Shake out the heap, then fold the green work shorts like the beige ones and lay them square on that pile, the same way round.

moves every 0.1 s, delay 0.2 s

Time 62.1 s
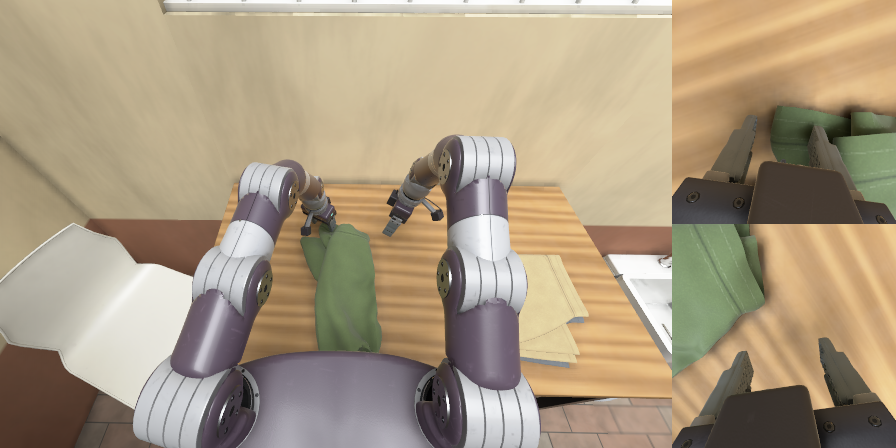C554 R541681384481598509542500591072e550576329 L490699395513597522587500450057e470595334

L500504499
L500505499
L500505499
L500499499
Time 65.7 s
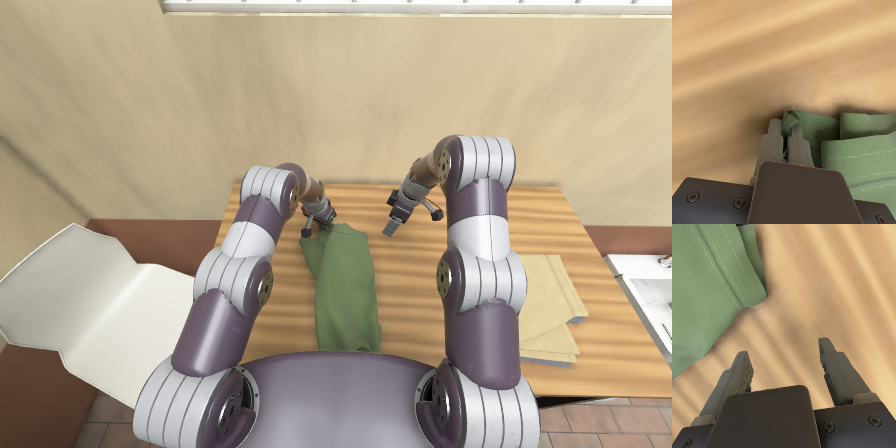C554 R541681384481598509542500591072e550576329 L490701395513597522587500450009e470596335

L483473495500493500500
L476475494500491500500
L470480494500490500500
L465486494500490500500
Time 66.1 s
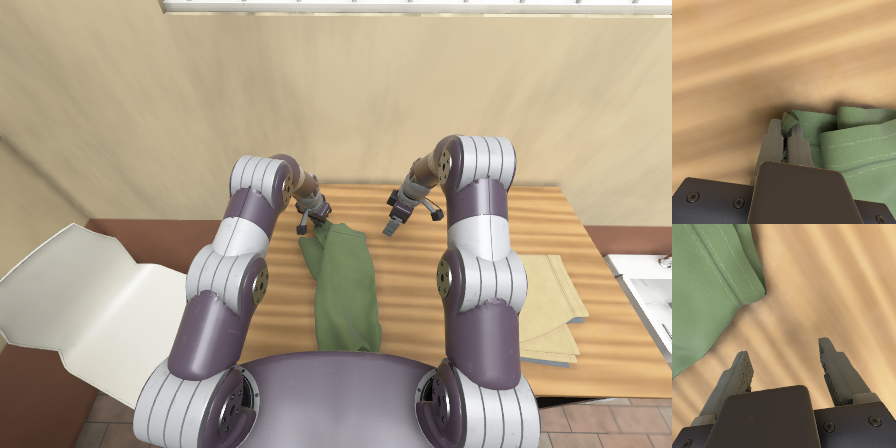C554 R541681384481598509542500591072e550576329 L484692394511596524591500458008e466586332

L462489494500489500500
L461491494499488501500
L462491494499488501500
L462491493500489501500
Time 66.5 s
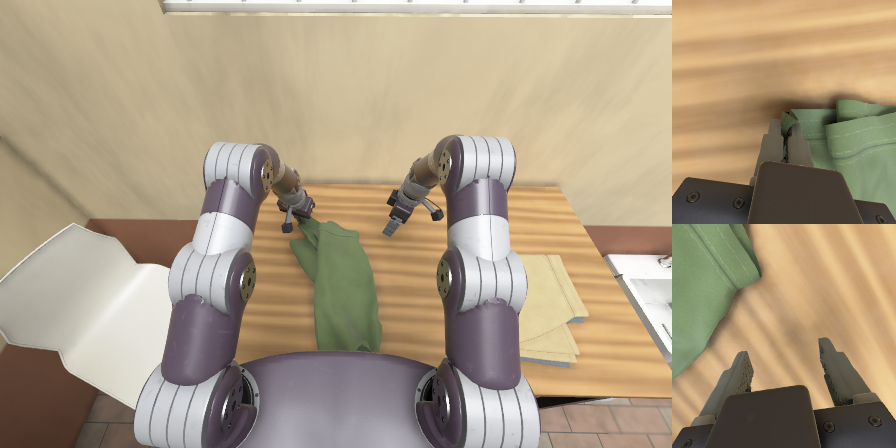C554 R541681384481598509542500591072e550576329 L470687391508596525596499472008e459579330

L462491493500489500500
L462491493500489500500
L464491494500490501500
L471493494500491501500
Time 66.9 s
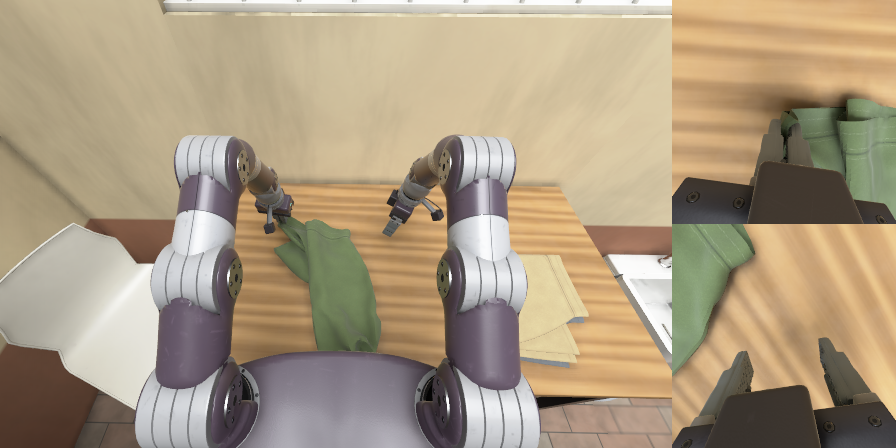C554 R541681384481598509542500591072e550576329 L454684389504597526599499488008e451575328

L479495496500493500500
L488497498
hold
L500499499500500501500
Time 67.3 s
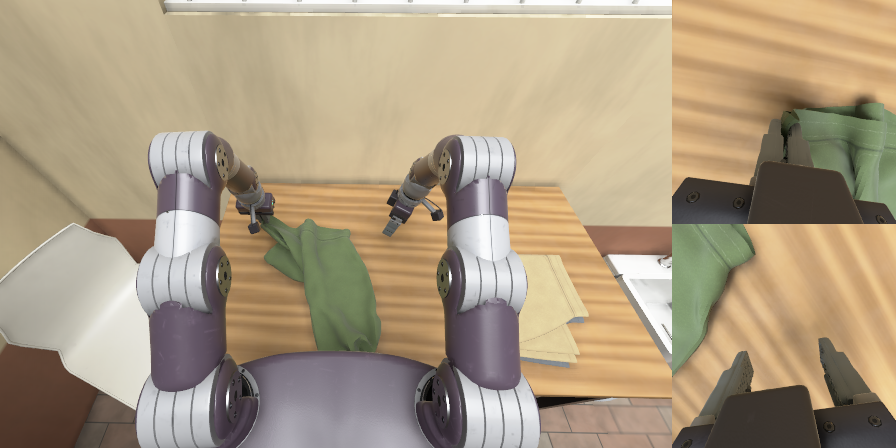C554 R541681384481598509542500591072e551576329 L443681387501597526600500500008e446573327

hold
hold
L500498499
R499499499500501500497
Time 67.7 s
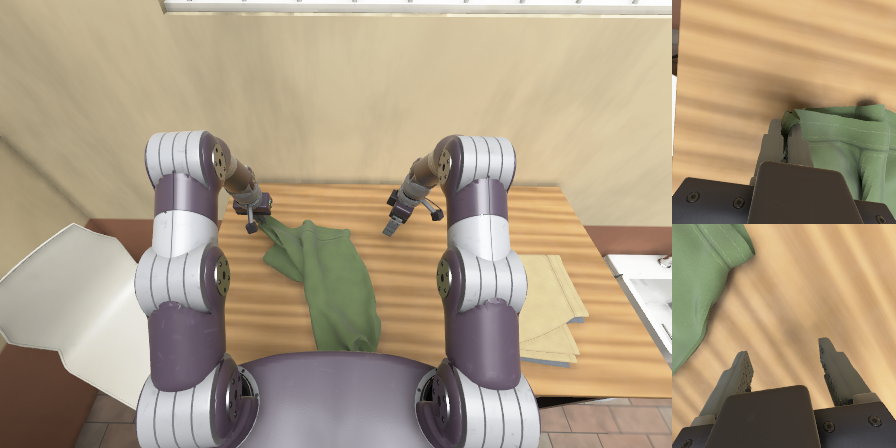C554 R541681384481598509542500591072e550576329 L442681387500597526600500500008e446573327

R495500500500505500497
R491501500501509500500
R487502500501513500500
R484503501501516500500
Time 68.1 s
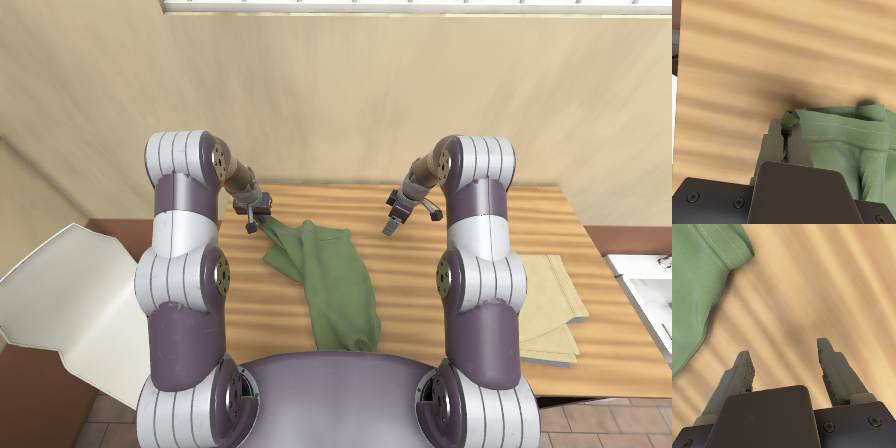C554 R540681384481598510547500588069e549575329 L442681387500597526600500500008e446573327

R483503501501517501500
R483503501501518501497
R483503501501518500500
R482504501501518500500
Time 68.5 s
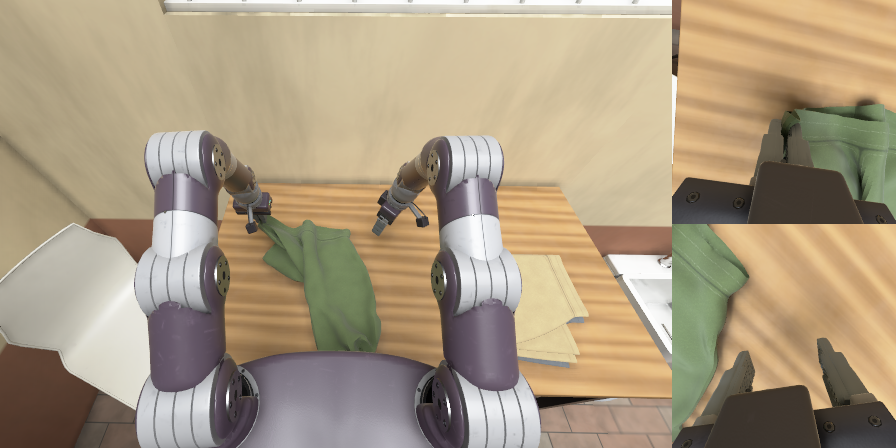C554 R533683385483597515566499575066e544575329 L442681387500597526600500500008e446573327

R482503501501518501500
R483503501501518501500
R483503501501517500500
R483503501501517500497
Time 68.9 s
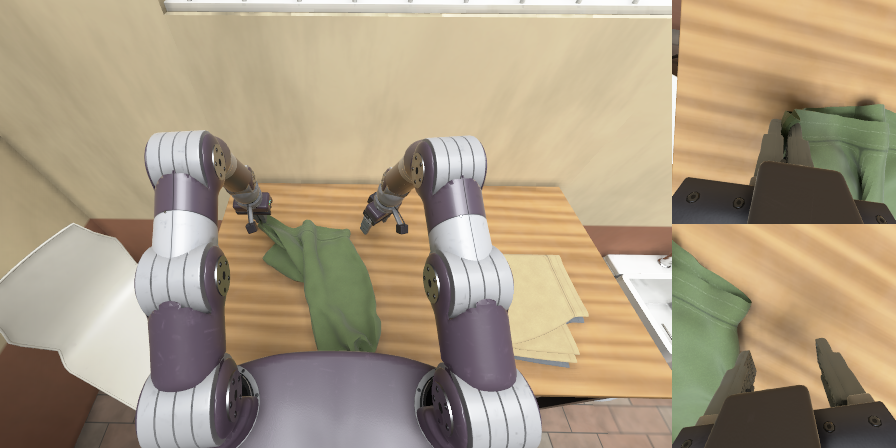C554 R525685386488597521585499553066e538576328 L442681387500597526600500500008e446573327

R483503501501518501500
R483504501501518501500
R483504501501518500500
R483504501501517500500
